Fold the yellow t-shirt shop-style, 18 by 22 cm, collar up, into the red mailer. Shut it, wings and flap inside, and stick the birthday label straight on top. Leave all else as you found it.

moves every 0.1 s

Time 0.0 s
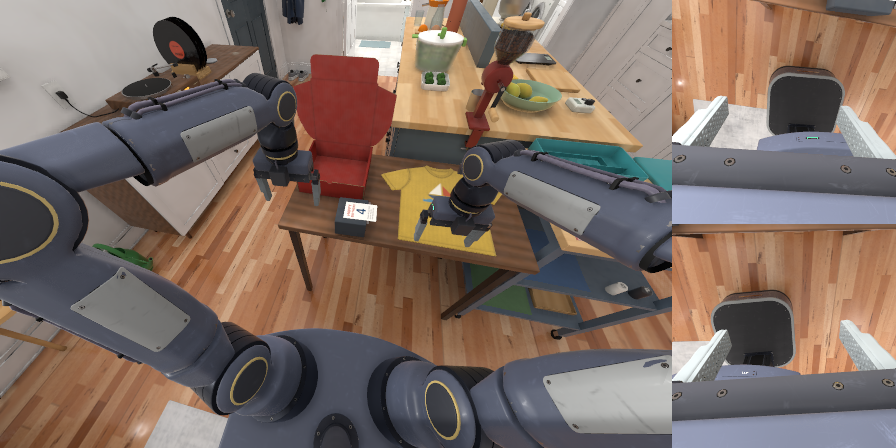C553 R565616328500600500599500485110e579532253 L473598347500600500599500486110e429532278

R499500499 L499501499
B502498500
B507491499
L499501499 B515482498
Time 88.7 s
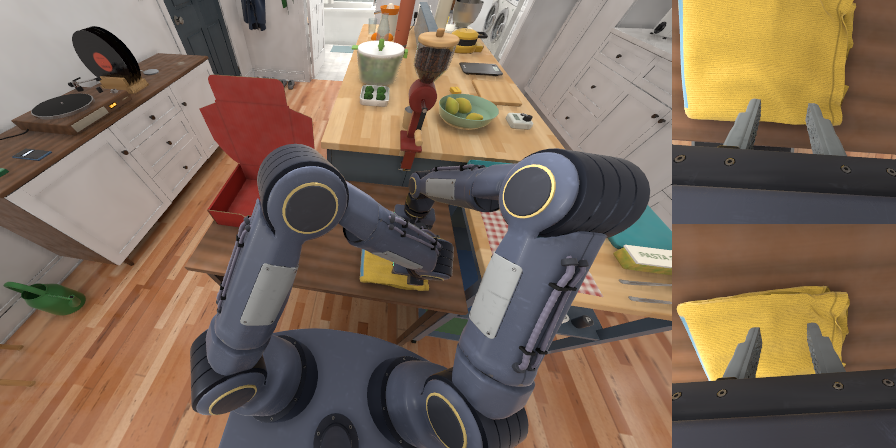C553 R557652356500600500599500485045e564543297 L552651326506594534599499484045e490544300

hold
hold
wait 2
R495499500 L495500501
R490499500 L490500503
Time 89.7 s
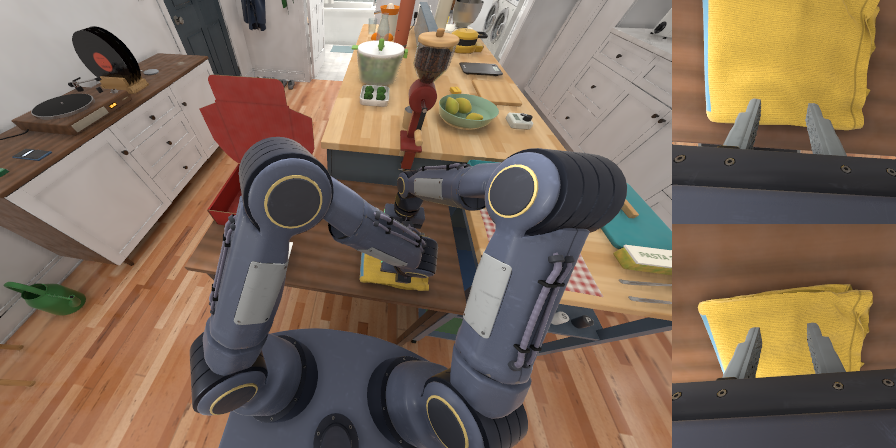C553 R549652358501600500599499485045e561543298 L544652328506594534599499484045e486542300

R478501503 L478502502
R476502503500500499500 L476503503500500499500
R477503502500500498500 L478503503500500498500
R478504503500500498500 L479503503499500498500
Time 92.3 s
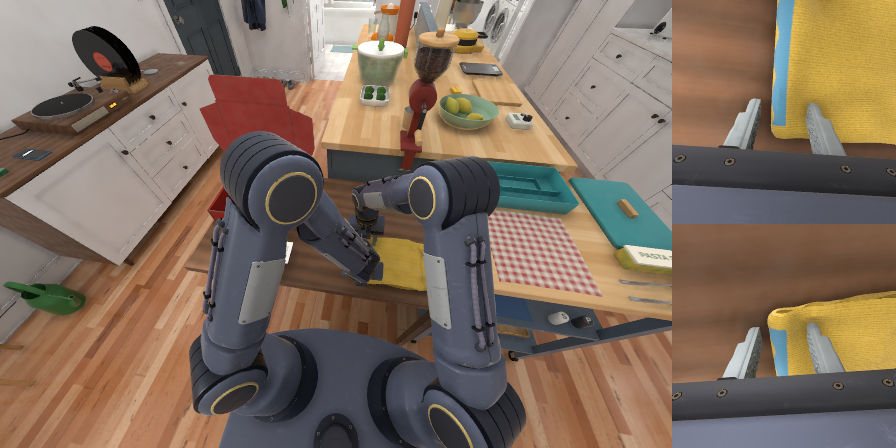C553 R528667361509600499598491485045e541554309 L523666331513594533598491485045e483541301

hold
L500501500
hold
L500500499
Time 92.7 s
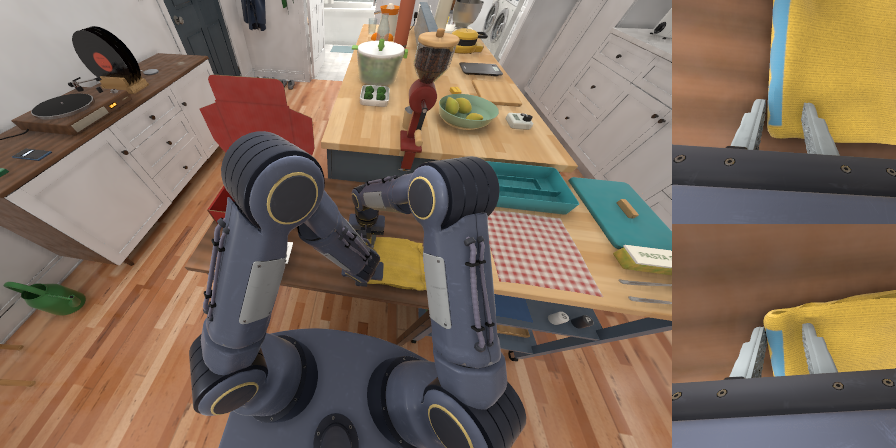C553 R528667361509600498598491484036e541554309 L523667331514594533598491485036e483541301

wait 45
R500500499500500500490 L500500500500500500492
R500500499500500500490
R499500499500500501490
L499500499
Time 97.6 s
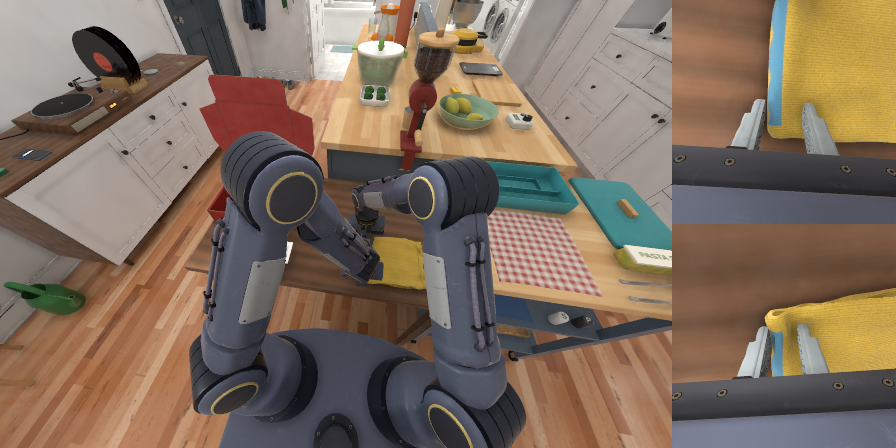C553 R528667361509600498598491485027e541554309 L523667331514594533598491485036e483541301

hold
L499500499500500501497
hold
L500500499500500500500
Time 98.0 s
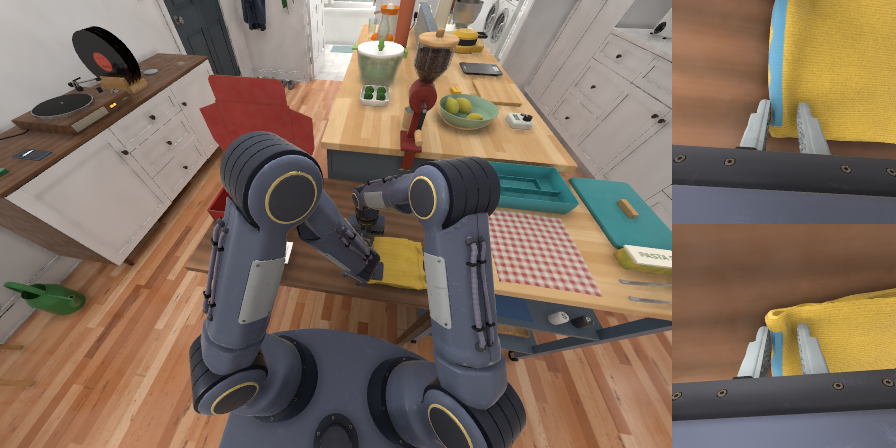C553 R528667361508600498598491485026e541554309 L523667331513594533598492484026e483541301

hold
R500500499500500500490 L500501499500500500492
R500500499500500500490
R500501500
R500501500501500500503
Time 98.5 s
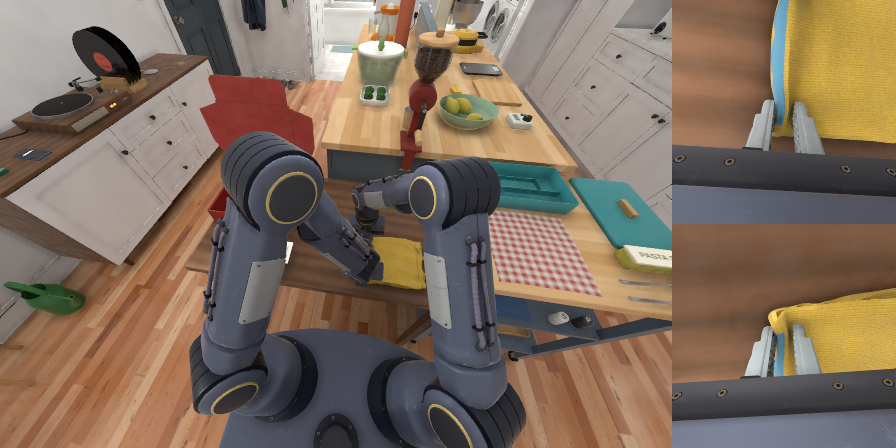C553 R528667361509600498598491485017e541554309 L523667331514594533598491485018e483541301

R500501499501500500491 L500500500500500500491
R500500499500500500491 L500500500500500500491
R500500500500500500491 L499501500500500500495
R500501500500500500490 L500501499500500500495
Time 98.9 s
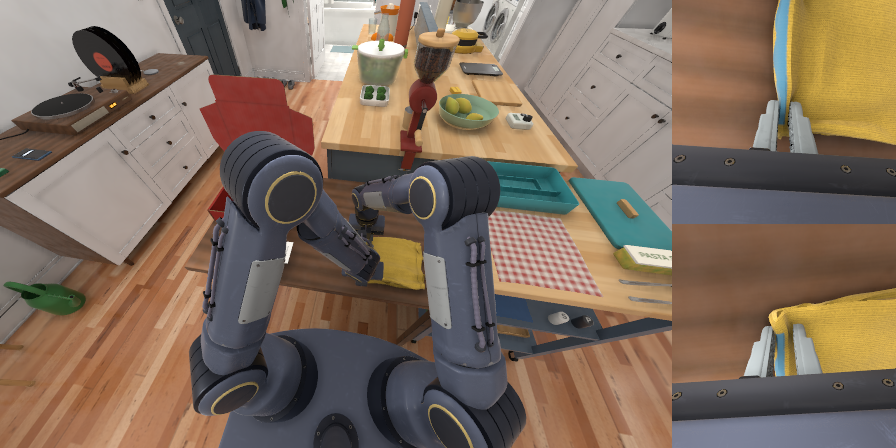C553 R528667361509600499598491485012e541554309 L523666331514594533598491485010e483541301

R500501499500500500494 L500501499500500500495
R500501499500500500495
R501501499500500500495
R501501500500500500494
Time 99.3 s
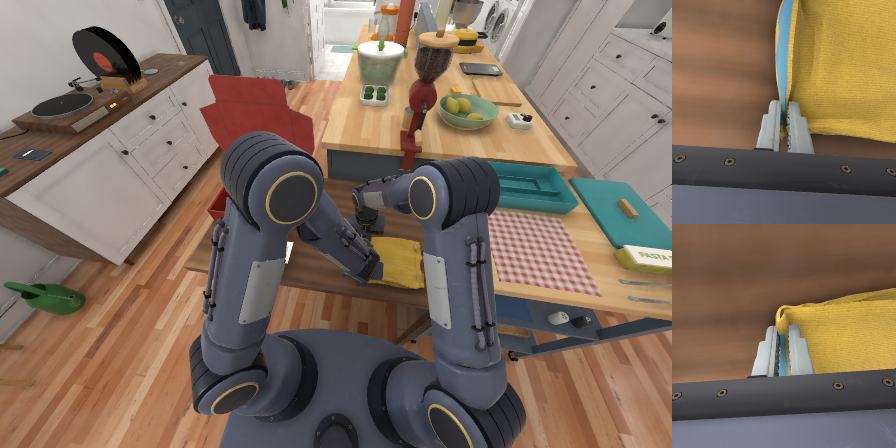C553 R528667361509600498598491485008e541554309 L523667331514594533598491485006e483541301

hold
R500502500 L500501499500500500490
hold
hold
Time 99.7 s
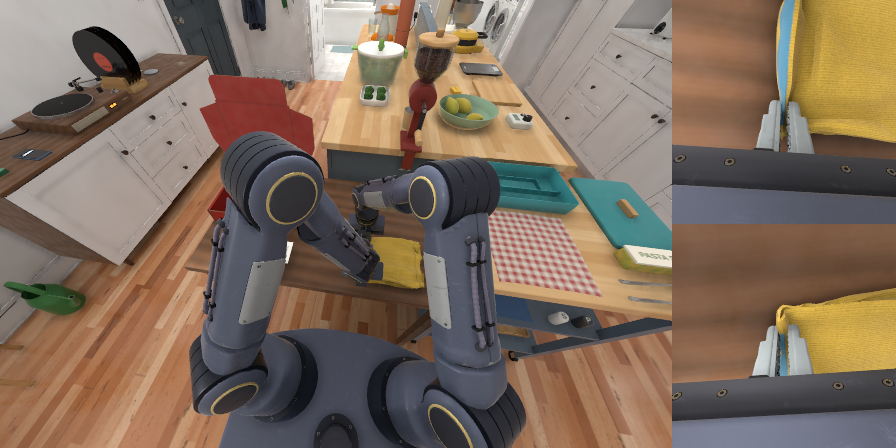C553 R528667361509600498598491485008e541554309 L523667331514594533598491485006e483541301

hold
hold
hold
hold
R501498499 L501497499500500501500
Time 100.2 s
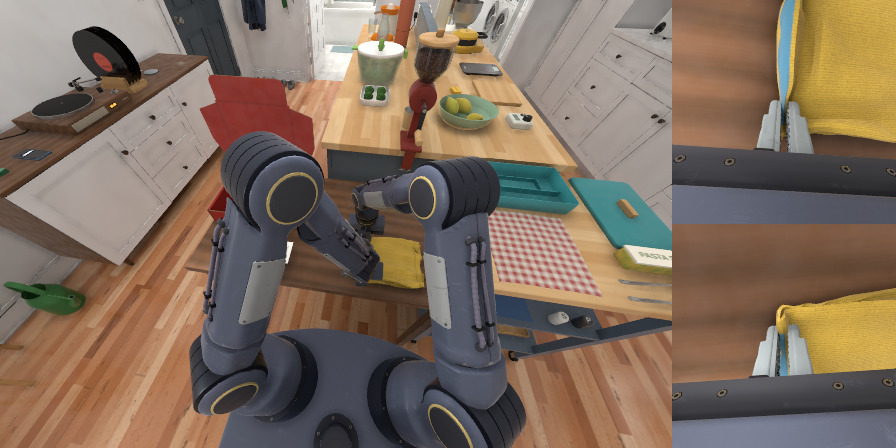C553 R528667361509600498598491485008e541554309 L523666331513594533598491485005e483541301

R501495499501500501500 L501494499
R501491500 L502491499500500501500
R502487499501501501500 L502487499
R503484499500501502500 L503484499500500502500
